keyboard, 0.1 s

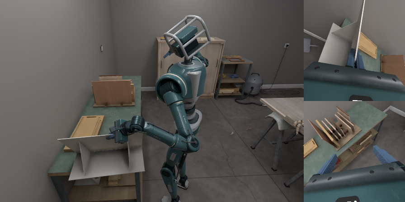R 143 377 1535, -63 71 32, 46 1 89, 110. L -224 589 665, -76 60 26, -12 -52 85, 3. Base. Camera 840, 0 49 87, 100 0 0

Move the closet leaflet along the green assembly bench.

L> a2 f5 w1 q1 x3
